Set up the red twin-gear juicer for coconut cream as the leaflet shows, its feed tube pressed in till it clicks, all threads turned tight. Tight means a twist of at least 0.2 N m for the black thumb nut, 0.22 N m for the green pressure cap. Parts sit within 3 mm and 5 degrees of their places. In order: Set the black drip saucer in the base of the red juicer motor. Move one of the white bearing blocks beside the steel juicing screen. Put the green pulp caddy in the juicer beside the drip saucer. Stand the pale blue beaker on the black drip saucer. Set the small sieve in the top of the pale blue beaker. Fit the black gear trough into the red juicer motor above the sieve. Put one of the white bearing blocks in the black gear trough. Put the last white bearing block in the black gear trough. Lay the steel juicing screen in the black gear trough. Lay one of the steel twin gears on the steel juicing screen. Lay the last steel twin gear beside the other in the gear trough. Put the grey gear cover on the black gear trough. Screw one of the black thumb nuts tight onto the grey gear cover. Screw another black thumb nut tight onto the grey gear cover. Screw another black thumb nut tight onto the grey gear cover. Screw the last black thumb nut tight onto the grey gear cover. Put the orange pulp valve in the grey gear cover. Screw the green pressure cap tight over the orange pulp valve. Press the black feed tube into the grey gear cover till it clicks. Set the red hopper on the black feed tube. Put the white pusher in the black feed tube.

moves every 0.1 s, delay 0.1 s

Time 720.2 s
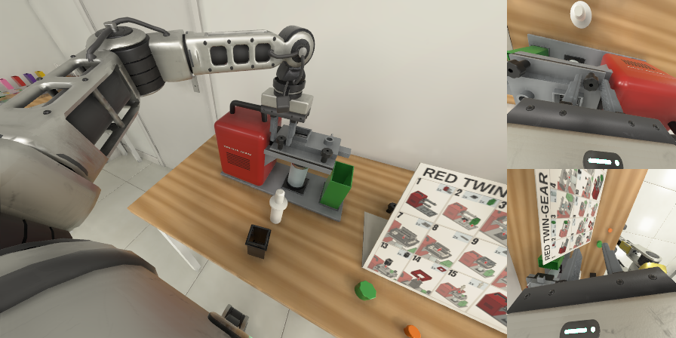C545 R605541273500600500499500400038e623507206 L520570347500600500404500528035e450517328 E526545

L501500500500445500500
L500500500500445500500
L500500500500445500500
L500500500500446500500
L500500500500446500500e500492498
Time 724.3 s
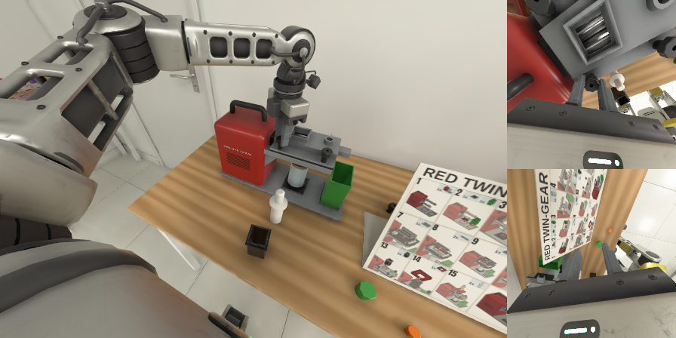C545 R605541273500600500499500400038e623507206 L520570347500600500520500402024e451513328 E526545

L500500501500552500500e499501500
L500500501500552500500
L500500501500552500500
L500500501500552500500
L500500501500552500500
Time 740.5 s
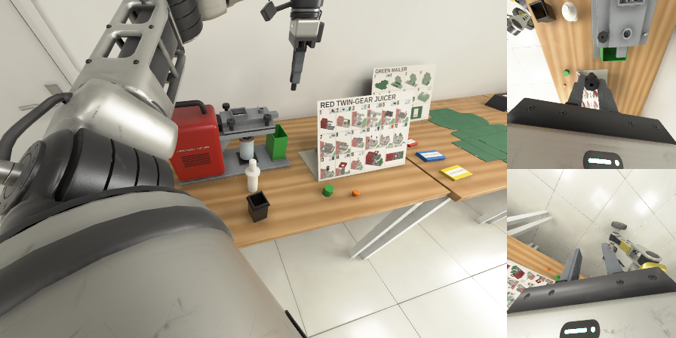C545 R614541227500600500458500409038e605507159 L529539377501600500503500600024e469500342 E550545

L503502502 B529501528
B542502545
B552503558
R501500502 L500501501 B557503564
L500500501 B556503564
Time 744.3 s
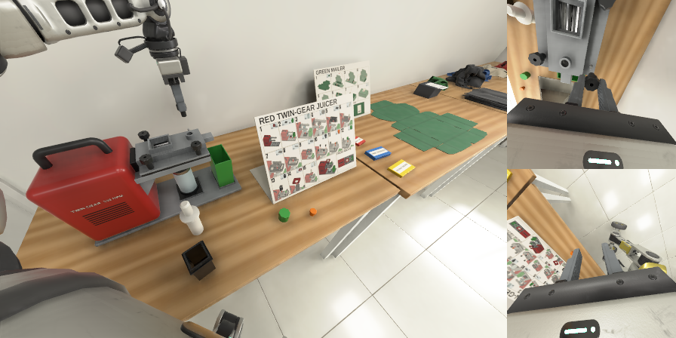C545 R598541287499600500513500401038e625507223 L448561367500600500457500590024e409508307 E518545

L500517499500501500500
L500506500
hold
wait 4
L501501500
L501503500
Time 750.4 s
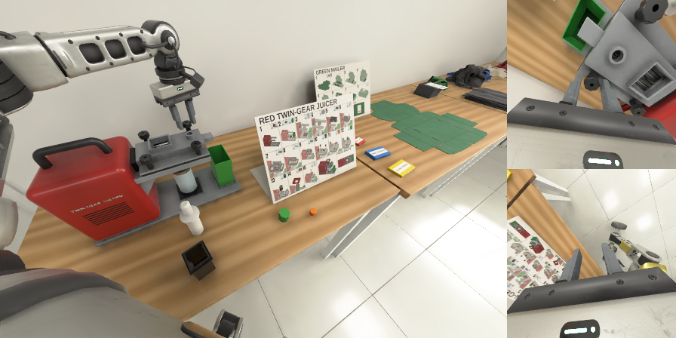C545 R598541287500600500513500401038e625507223 L448569368500600500453500412035e407516308 E518545

L500500500500446500500
L500501500500446500500
L500500500500446500500
L500500500501445500500e500496499
L500500500501445500500
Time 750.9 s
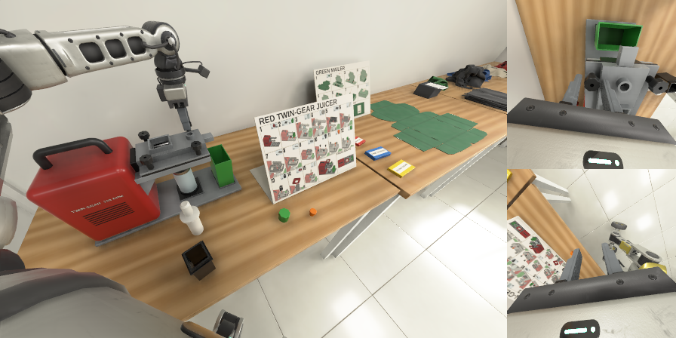C545 R598541287500600500513500401038e626507223 L448570368500600499549500413035e407516308 E518545

L500500499500446500500
L500500499500446500500
L500500500500446500500
L500500500500446500500e501495500
L500500500500446500500
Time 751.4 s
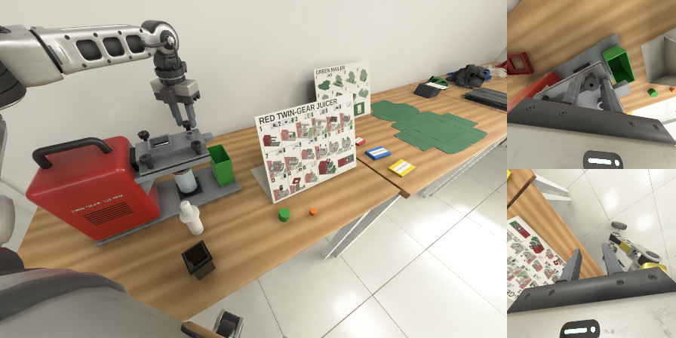C545 R598541287500600500513500401038e625507223 L448569367500600500600500496035e407514308 E518545

L501499500500445500500
L501500500500445500500
L500500500500446500500
L500500500500446500500e502495500
L500500500500446500500
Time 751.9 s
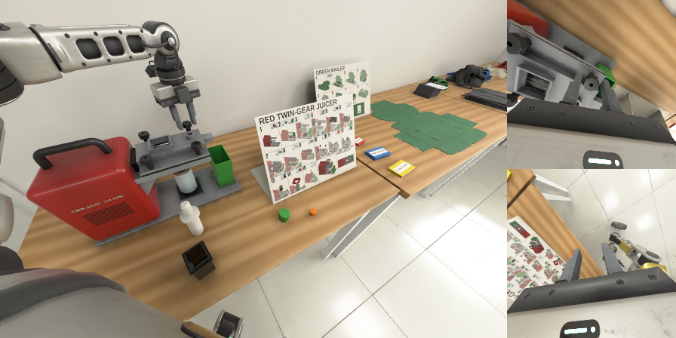C545 R598541287500600500513500401038e625507223 L448570367500600500556500583035e408513308 E518545

L500500500500446500500
L500500500500445500500
L500500500500445500500
L500500500500450500500
L500500500500468500500
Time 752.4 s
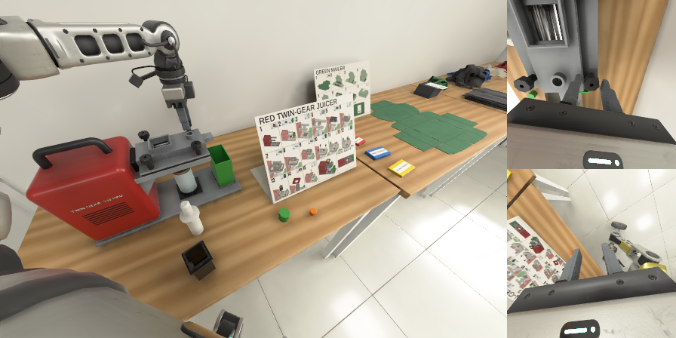C545 R598541287499600500513500401038e625507223 L448569367500600500452500588035e408512307 E518545

hold
hold
hold
L499500500500500500465
hold
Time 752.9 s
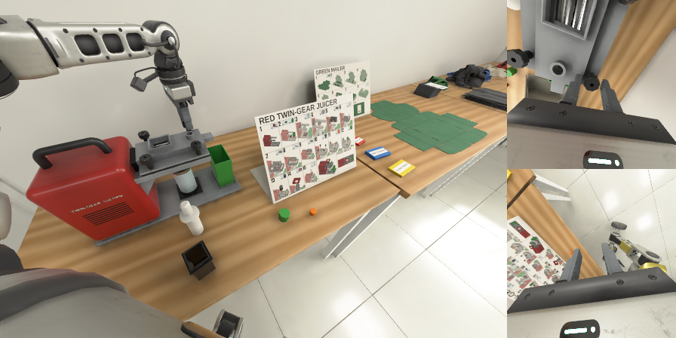C545 R598541287500600500513500401038e625507223 L448569367500600500443500582030e408512307 E518545

hold
L500500500
L500500500500512500500e501497500
L500500500500534500500
L500500500500549500500
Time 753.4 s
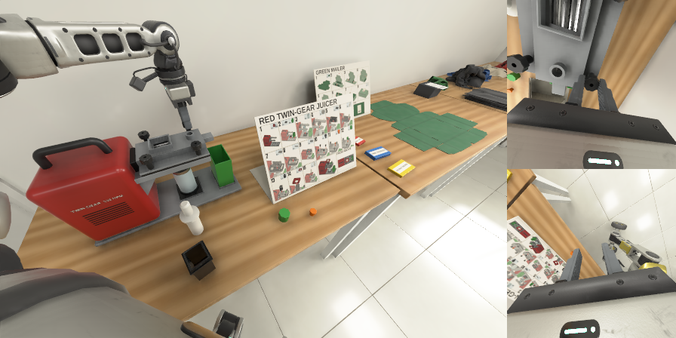C545 R598541287500600500513500401038e625507223 L448569367500600500473500596025e408511307 E518545

L500500500500554500500
L500500500500554500500
L500500500500554500500
L500500500500555500500e501500501
L500500500500555500500
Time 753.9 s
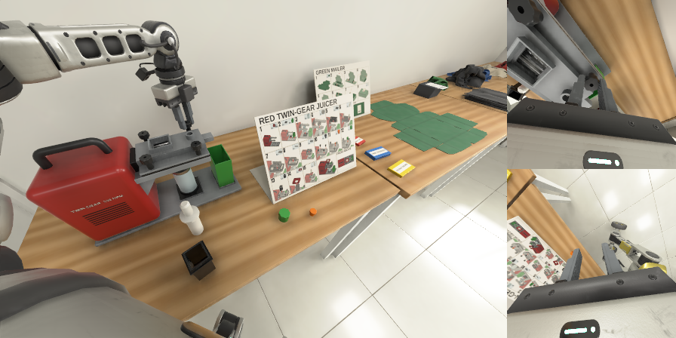C545 R598541287499600500513500401038e626507223 L448569367500600500559500580025e408513308 E518545

L500500500500554500500
L500500500500554500500
L500500500500555500500
L500500500500555500500
L500500500500554500500e500500500
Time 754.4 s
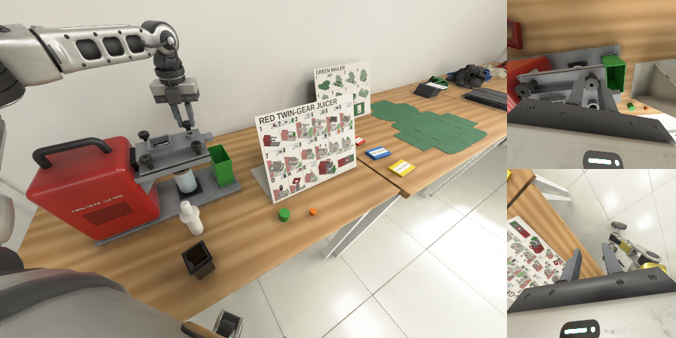C545 R598541287499600500513500401038e625507223 L448569367500600500600500492025e407515308 E518545

L500500500500554500500
L500500500500554500500
L500500500500555500500
L500500500500555500500
L500500500500554500500e500500500
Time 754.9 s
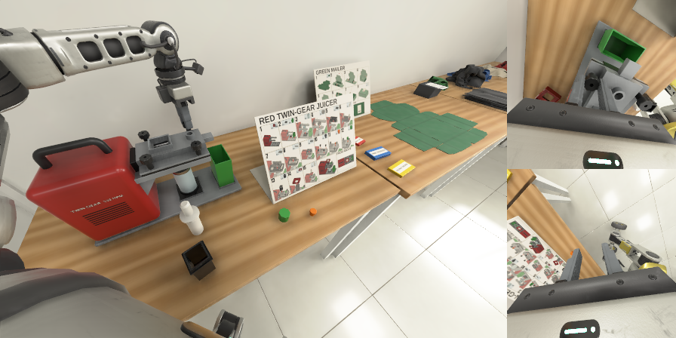C545 R598541287500600500513500401038e625507223 L448569367500600500546500411025e407516308 E518545

L500500500500554500500
L500500500500555500500
L500500500501555500500
L500500500501554500500
L500500500500554500500e500500500
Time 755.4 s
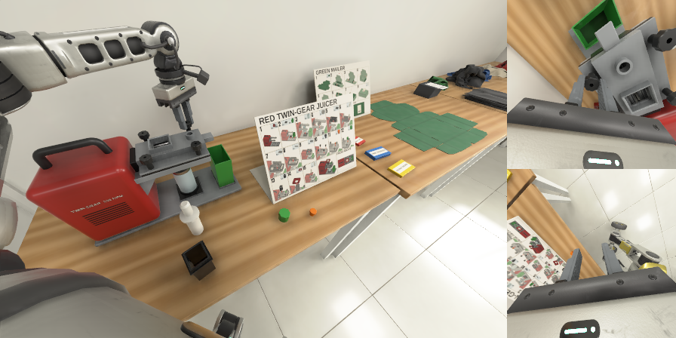C545 R598541287500600500513500401038e625507223 L448570367500600500441500419025e407517308 E518545

L500500500500554500500
L500500500500555500500
L500500500500555500500
L500500500500554500500
L500500500500554500500e500498499
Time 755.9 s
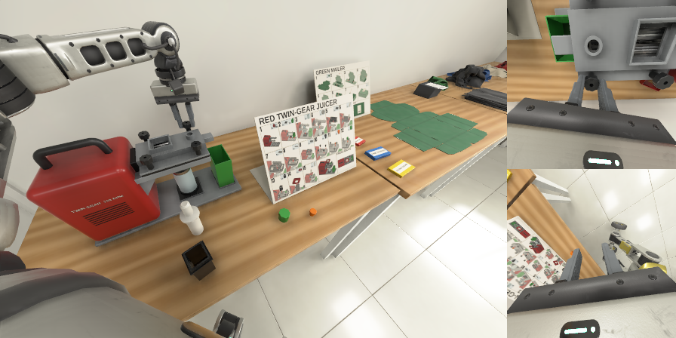C545 R598541287500600500513500401038e625507223 L448570367500600500400500497025e407518308 E518545

L500500500500543500510
L500500500500521500500
hold
hold
L500500500500488500500
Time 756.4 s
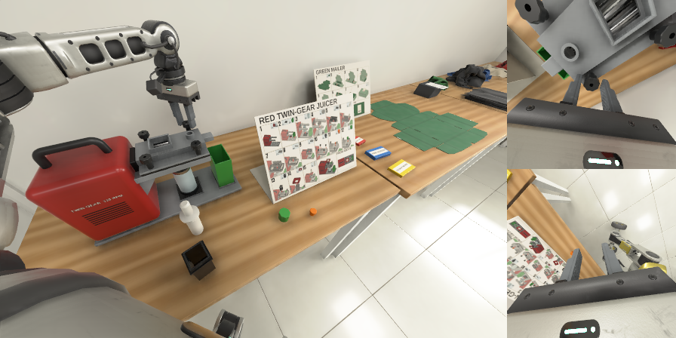C545 R598541287499600500513500401038e625507223 L448569367500600500407500536035e407517308 E518545

L500500500500466500500
L500500500500451500500
L500501500500446500500
L500500500500446500500
L500500500500446500500e499496498
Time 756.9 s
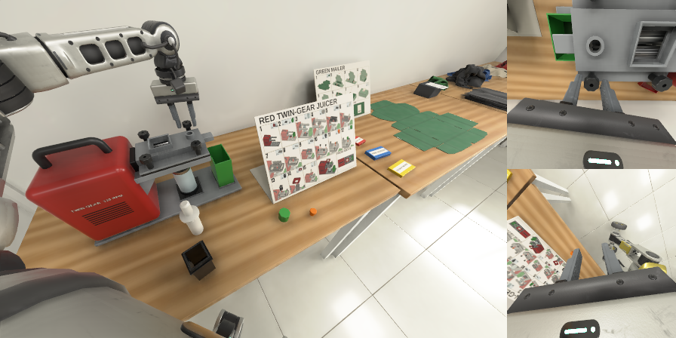C545 R598541287500600500513500401038e625507223 L448569367500600500416500446035e407517308 E518545

L500500500501446500500
L500500500501446500500
L500500500500445500500
L500500500500445499500
L500500500500446500500e500496499
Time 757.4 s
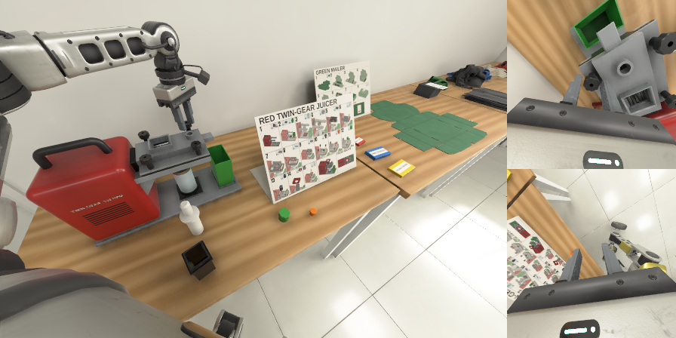C545 R598541287500600500513500401038e625507223 L448570367500600500501500400035e407517308 E518545

L500500500500446500500
L501499500500446500500
L500500500500446500500
L500500500500445500500
L500500500500445500500e501497500
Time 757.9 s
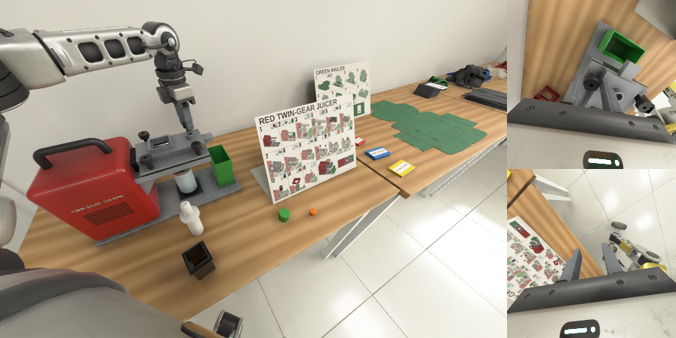C545 R598541287500600500513500401038e626507223 L448570367500600500585500448035e407516308 E518545

L500500500500446500500
L500500500500446500500
L500500500500446500500
L500500500500446500500e501494499
L500500500500446500500
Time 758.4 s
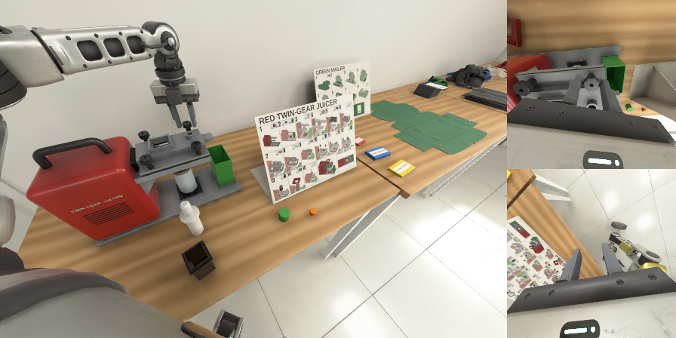C545 R598541287500600500513500401038e626507223 L448570367500600500594500535035e407514308 E518545

L500500500500445500500
L500500500500445500500
L500500500500446500500
L500500500500446500500
L500500500500446500500e502494500
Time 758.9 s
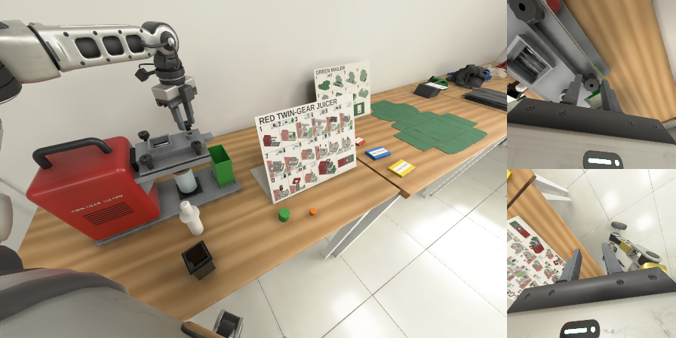C545 R598541287500600500513500401038e625507223 L448570367500600500509500600035e407513307 E518545

L501500500500446500500
L501500500500446500500
L500500500500457500500
L499500500500479500500
hold
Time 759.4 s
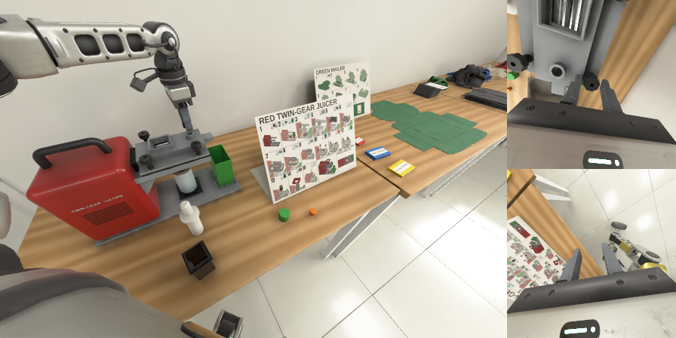C545 R598541287500600500513500401038e625507223 L448570367500600500444500583035e408511307 E518545

L500500500
hold
L500500500499500500465
hold
L500500500500500500500
hold
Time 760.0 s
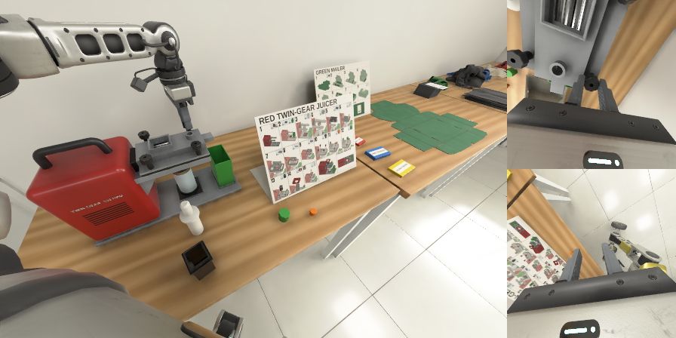C545 R598541287500600500513500401038e625507223 L448570367500600500444500583025e408511308 E518545

L500500500500512500500
L500500500500533500500
L500500500500549500500
L500500500500554500500
L500500500500554500500e500500500
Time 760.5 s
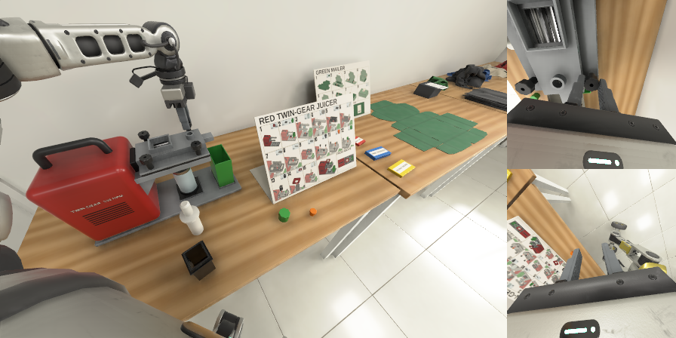C545 R598541287499600500513500401038e625507223 L448570367500600500503500600025e408513308 E518545

L500500500500554500500
L500500500500555500500
L500500500500555500500
L500500500500554500500
L500500500500554500500
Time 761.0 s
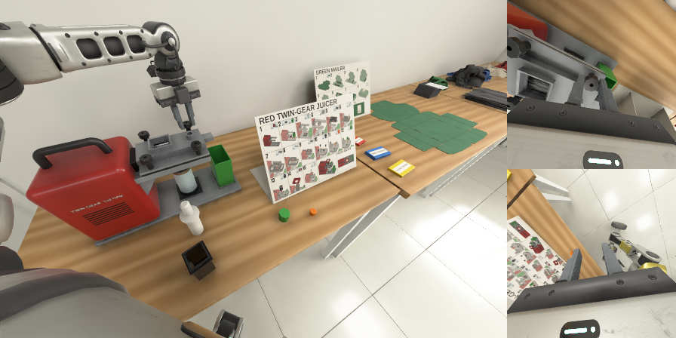C545 R598541287499600500513500401038e625507223 L448570367500600500586500551025e407514308 E518545

L500500500500554500500
L500500500500555500500e500500500
L500500500500555500500
L500500500500554500500
L500500500500554500500
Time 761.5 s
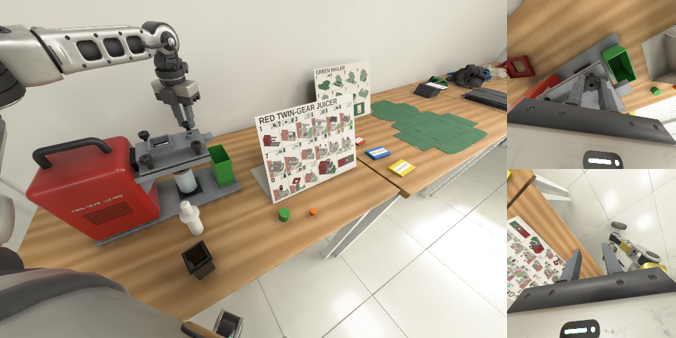C545 R598541287500600500513500401038e625507223 L448570367500600500583500445025e407515308 E518545

L500500500500554500500
L500500500500554500500e500499500
L500500500500554500500
L500500500500555500500
L500500500500555500500
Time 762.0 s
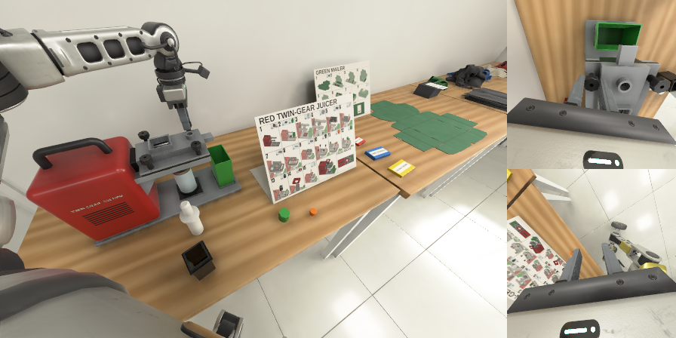C545 R598541287500600500513500401038e626507223 L448570367500600500508500400025e407516308 E518545

L500500500500554500500
L500500500500554500500
L500500500500555500500e501500501
L500500500500555500500
L500500500500554500500
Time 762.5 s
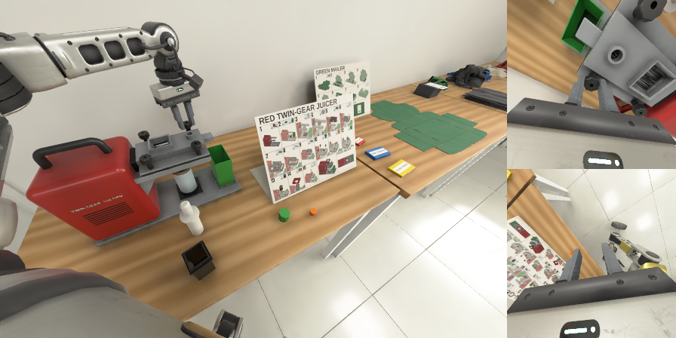C545 R598541287499600500513500401038e625507223 L448570367500600500414500449025e407517308 E518545

L500500500500554500500
L500500500500554500500
L500500500500554500500e500500500
L500500500500542500510
L500500500500521500500
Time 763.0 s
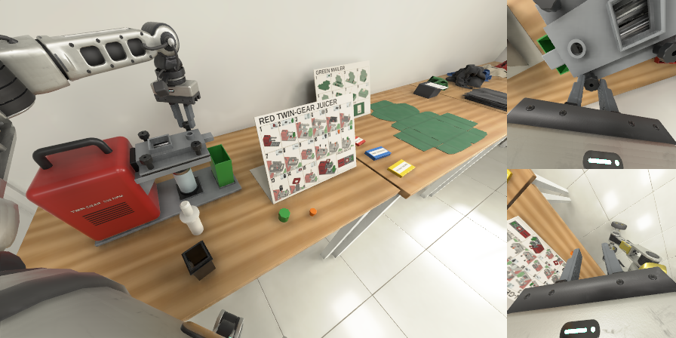C545 R598541287500600500513500401038e625507223 L448570367500600500405500530035e407518308 E518545

hold
hold
L500500500500488500500
L500500500500466500500
L500500500500451500500
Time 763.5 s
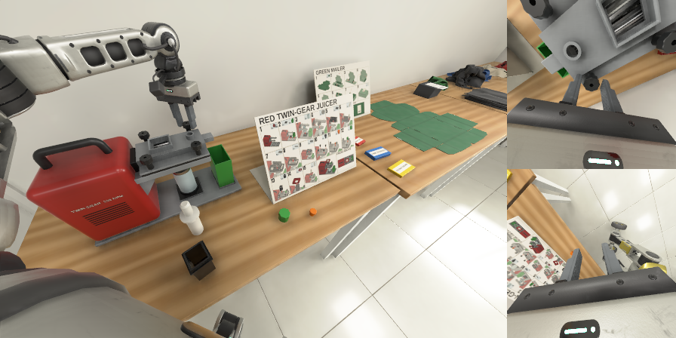C545 R598541287500600500513500401038e626507223 L448570367500600500401500513035e407518308 E518545

L500500500500446500500e500496499
L500500500500445500500
L501499500500445500500
L500500500500446500500
L500500500500446500500
